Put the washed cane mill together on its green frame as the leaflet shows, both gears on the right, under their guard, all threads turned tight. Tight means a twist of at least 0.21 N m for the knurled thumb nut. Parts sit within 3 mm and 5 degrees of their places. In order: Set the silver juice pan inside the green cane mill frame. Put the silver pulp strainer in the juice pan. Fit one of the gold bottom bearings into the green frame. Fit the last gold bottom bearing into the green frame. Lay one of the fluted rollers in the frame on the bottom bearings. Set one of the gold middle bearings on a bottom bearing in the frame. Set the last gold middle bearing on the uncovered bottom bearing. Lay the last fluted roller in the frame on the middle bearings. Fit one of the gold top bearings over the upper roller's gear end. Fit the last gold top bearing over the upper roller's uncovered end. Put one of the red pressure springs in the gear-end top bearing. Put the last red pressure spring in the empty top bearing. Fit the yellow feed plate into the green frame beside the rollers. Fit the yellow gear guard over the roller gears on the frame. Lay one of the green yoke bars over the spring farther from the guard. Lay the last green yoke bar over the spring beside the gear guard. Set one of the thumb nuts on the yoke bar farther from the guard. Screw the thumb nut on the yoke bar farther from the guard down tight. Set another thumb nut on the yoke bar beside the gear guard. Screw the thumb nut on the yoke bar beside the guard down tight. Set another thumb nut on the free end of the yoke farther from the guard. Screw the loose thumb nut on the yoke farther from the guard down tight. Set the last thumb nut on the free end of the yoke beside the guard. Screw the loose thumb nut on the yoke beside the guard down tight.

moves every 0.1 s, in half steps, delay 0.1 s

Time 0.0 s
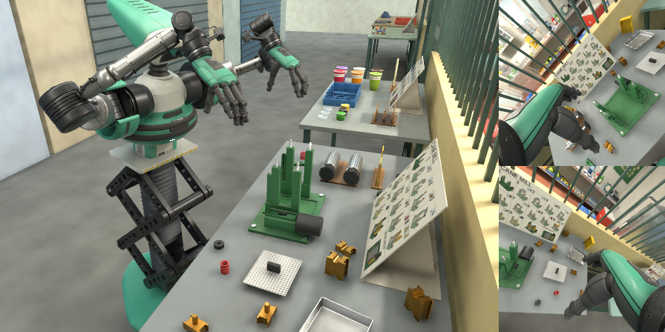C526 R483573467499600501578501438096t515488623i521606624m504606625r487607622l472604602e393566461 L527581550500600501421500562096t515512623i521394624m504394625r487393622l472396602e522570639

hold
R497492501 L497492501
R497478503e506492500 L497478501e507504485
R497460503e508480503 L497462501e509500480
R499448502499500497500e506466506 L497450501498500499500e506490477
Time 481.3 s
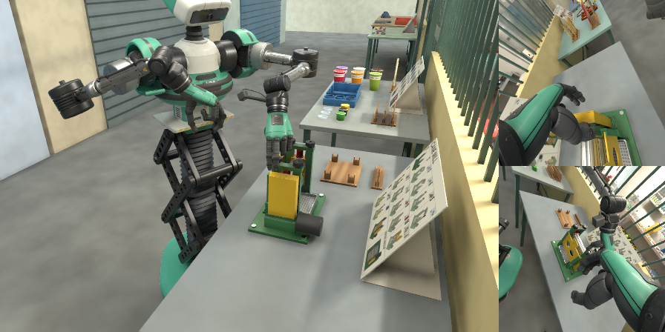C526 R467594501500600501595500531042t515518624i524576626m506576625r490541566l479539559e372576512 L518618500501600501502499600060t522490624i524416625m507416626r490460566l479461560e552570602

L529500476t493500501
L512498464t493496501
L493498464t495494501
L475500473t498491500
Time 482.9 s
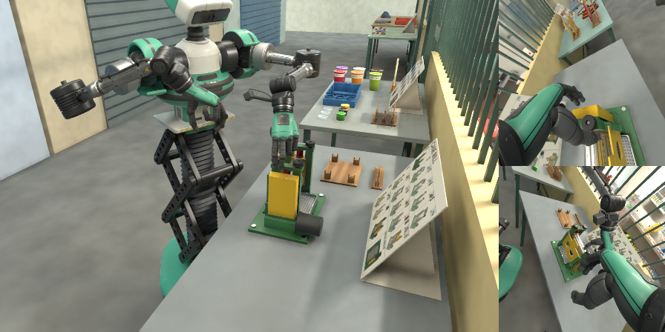C526 R468594500499600501595500531042t515518624i524576626m506576625r490541566l479539559e372577512 L520619500501600501502499600067t521498624i524416625m507416626r490460566l479461560e552570602

hold
hold
Lt499497500
L508500494t499497500
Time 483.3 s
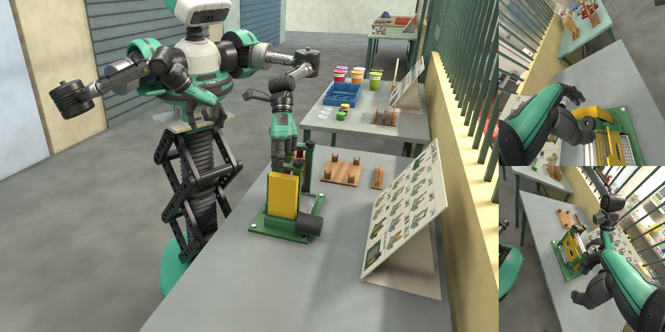C526 R468594500499600501595500531042t515518624i524576626m506576625r490541566l479539559e372577512 L519619501501600501502499600062t516493624i524416625m507416626r490460566l479461560e552570603

L521500488t499496500
L522500478
L515498469
L497498465t500494501
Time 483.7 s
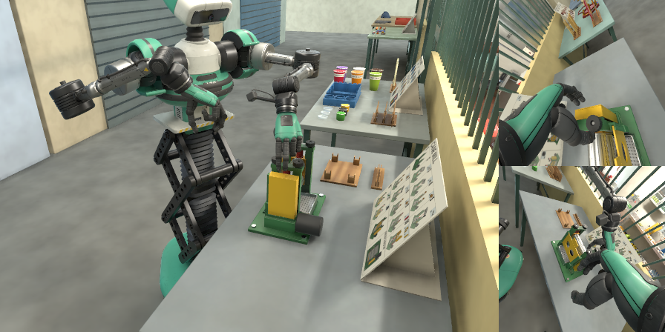C526 R468594501499600501595500531042t515518624i524576626m506576625r490541566l479539559e372577512 L523619498501600501502499600063t514494624i524416625m507416626r490460566l479461560e550570600

L481500468t501493501
L464500482t503493501
L454500497t505494501e489492488
L455500515t509498501
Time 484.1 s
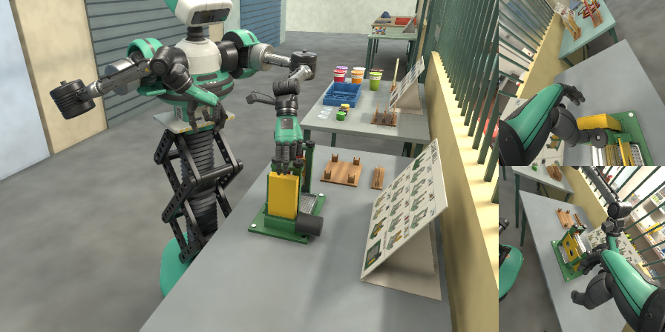C526 R468594500499600501595500531042t515518624i524576626m506576625r490541566l479539559e372577512 L521619492501600501502499600057t508488624i524416625m507416626r490460566l479461560e547571597

L465498530t511505501
L489500539t509509500
L513502536t504511500
L522494528t498506499
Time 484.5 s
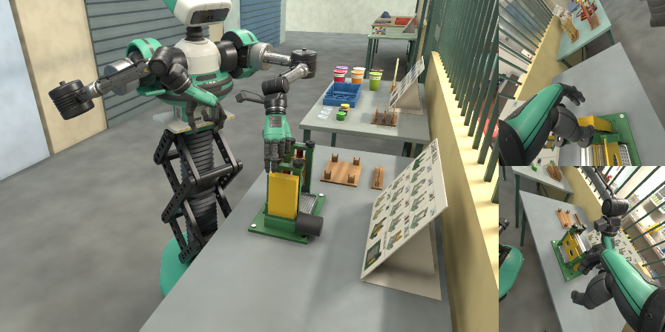C526 R467594500500600501595500531042t515518624i524576626m506576625r490541566l479539559e372576512 L515619498501600501502499600056t520487625i524416625m507416626r490460566l479461560e550570600

L514478522t496503500
L505474516500482500500t496500500i500505500m500505500
L501486511500450500500t498499500e496476494
L502498507500424500500t499500500i500505500m500505500e484478480
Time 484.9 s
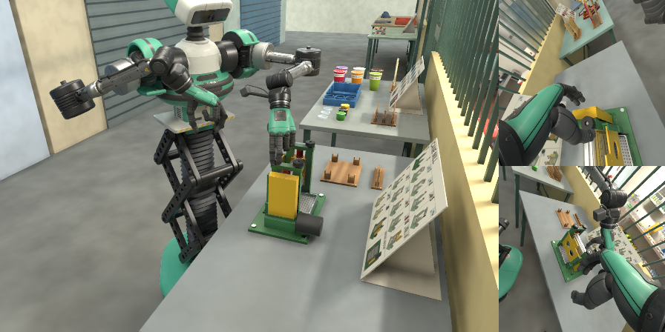C526 R468594500499600501595500531042t515518624i524576626m506576625r490541566l479539559e372576512 L518616502501600501497499600060t516491625i524417625m507416626r490460566l479461560e552568603

L500502506500416500500i500505500m500506500
L502502507501416498500t500496500i500501500m500502499
L504502506501414498500t500491500i500503500m500503499r500500498l500500498e456490454
L503500505501414498500t499496500m500501500r500500501l500501500
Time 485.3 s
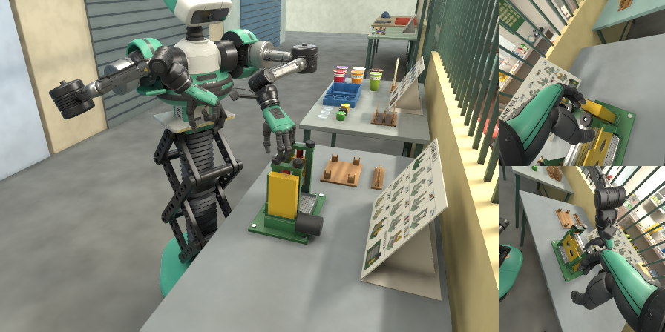C526 R467594500499600501595500531042t515518624i524576626m506576625r490541566l479539559e372576512 L518616504500600501443499582052t516490625i524423625m507423625r490460566l479461560e548565597

L502500507501414498500t499495500r500500501
L502502507501416498500t500497500i500502500m500502500r500500501l500500501
L502502507501416498500t501491499i500504500m500504499r500499498l500499498e436506453
L502508507501434498500t500499500i500501500m500501500r500499500l500499500
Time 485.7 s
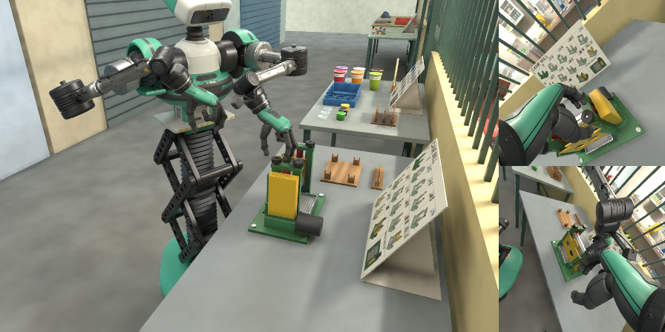C526 R467594500499600501595500531042t515518624i524576626m506576625r490541566l479539559e372576512 L519616505500600501405500532043t515483625i524425625m507425625r490460566l479461560e537565587

L501516504501466498500i500499500m500499500r500500501
L499518502
L500510500
hold
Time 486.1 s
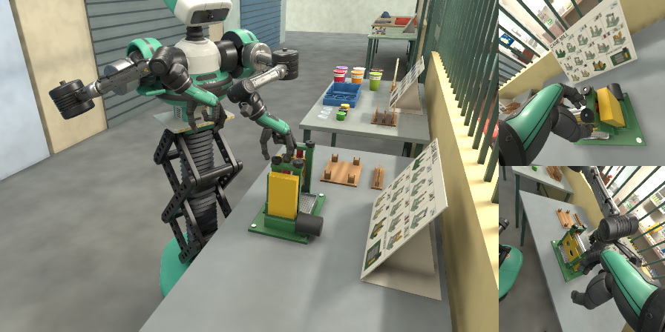C526 R468594500499600501595500531042t515518624i524576626m506576625r490541566l479539559e372576512 L520619506501600501400501502041t515482625i524425625m507425625r490460566l479460559e530567583

hold
hold
L500500500
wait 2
L501500498t500494500i500505500m500504500
L499500496499502502500
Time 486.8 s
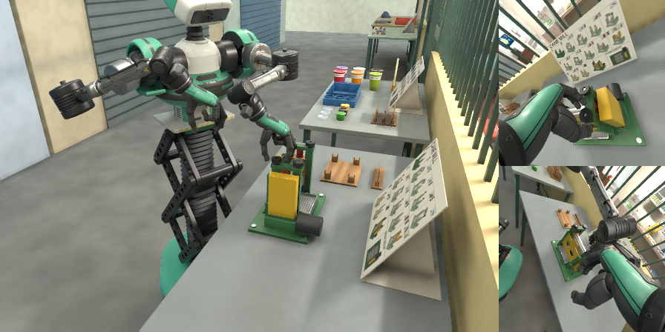C526 R468594500499600501595500531042t515518624i524576626m506576625r490541566l479539559e372576512 L520619506501600501400501502042t515482625i524425625m507425625r490460566l479460560e530567583

Lt500494500i500505500m500504500
L500500500500502500500t500495500i500505500m500504500
Lt500495500i500505500m500504500
L499498502500502500500t500495500i500505500m500504500
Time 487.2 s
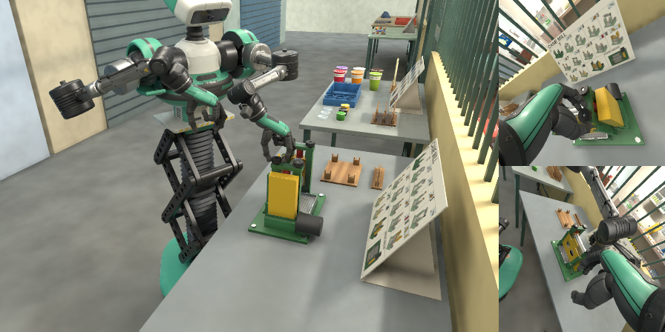C526 R467594500499600501595500531042t515518624i524576626m506576625r490541566l479539559e372576512 L519619505500600501400500504027t515474625i524433625m507431625r490460566l479460560e530568582

Lt500501500i500505500m500504500
L502500501500502500500i500503500m500504500
Li500500499m500505500
L500500500500506500500t500491498i499503499m500501499r500500499
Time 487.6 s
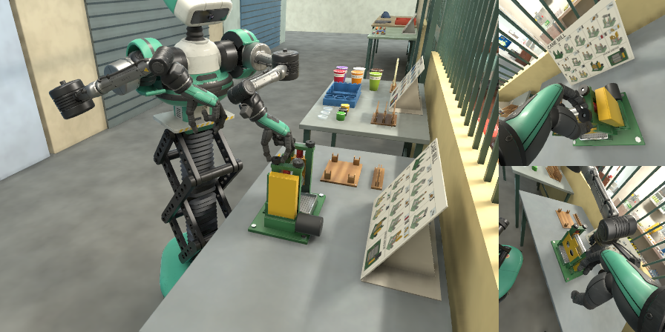C526 R468594500499600501595500531042t515518624i524576626m506576625r490541566l479539559e372576512 L520619505500600501400500505025t516476625i524436625m507436625r490460566l479460560e530567583

L497498501500524500500t501481495i499507498m499503498r500500497l500500498
L498498499500544500500t502474492i498511497m499507496l501500497
L500498500500556500500i498512497m499509497r500500497e546490532
L502498501500558500500t501478493i498512496r500500497l501499498
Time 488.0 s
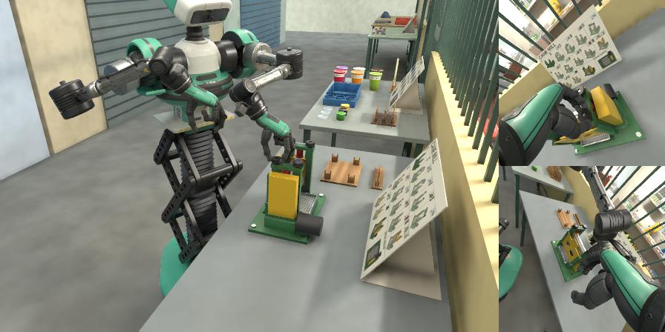C526 R467594500500600501595500531042t515518624i524576626m506576625r490541566l479539559e372576512 L519619505501600501404500527021t516471624i524436625m506435625r490460564l479460557e534567585

L502498501500556500500t500477492i499513496m500510496r500500497l500500498
L502498501499554502500t500474491i498514495m500510496r500500497l500500498e539492534
L500498500499542502500t499470489i498515495m500511495r500500497l500500498
L500498500500528500500t499469488i498516494l500499498
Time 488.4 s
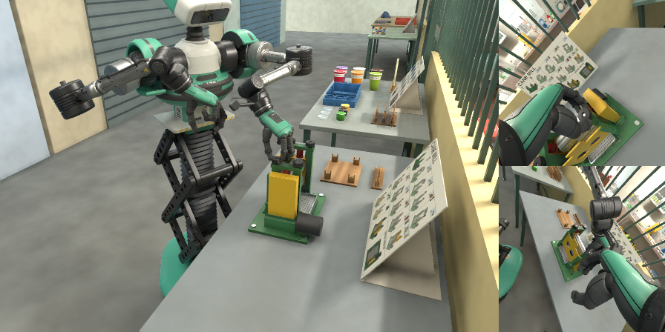C526 R468594500500600501595500531042t515518624i524576626m506576625r490541566l479539559e372576512 L519619505501600501422500562020t518472624i524437625m505437624r490460560l479460555e543565593

L500498500500520500500i498516494r500499497l500499498
L500498500500518500500t498470488l500499498
L500498500500520500500
L502498501500520500500t497470488r499499499l500499498
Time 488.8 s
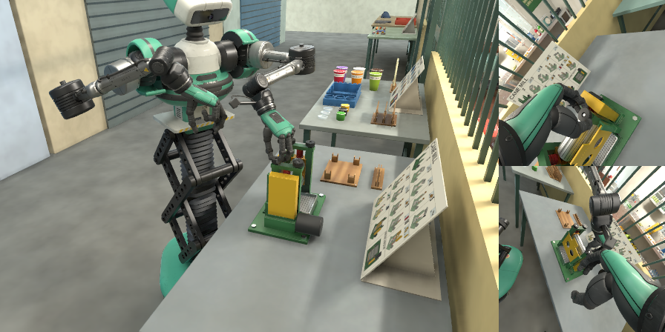C526 R467594500499600501595500531042t515518624i524576626m506576625r490541566l479539559e372576512 L519619505501600501432500573020t519471624i524436625m505437624r490459557l478459552e546565596

L502498501499520502500
L501498498499520502500
L501498498500520500500t494470488i498517494r500498499
L500498500500520500500
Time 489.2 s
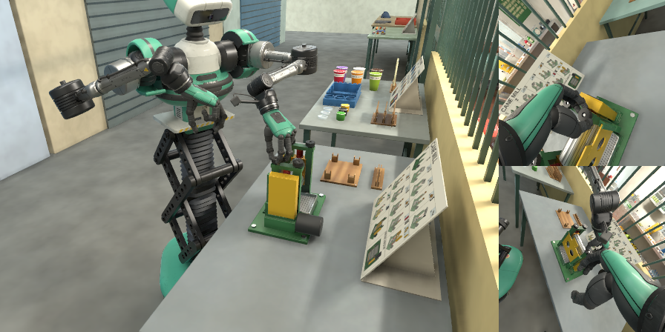C526 R467594500499600501595500531042t515518624i524576626m506576625r490541566l479539559e372576512 L519619505500600501443500582020t520471624i524436625m505437624r490458557l478458551e549566598

L500498500500520500500
L501498498500520500500
L500498500500520500500t492470488m501510496
L500498500498520499500
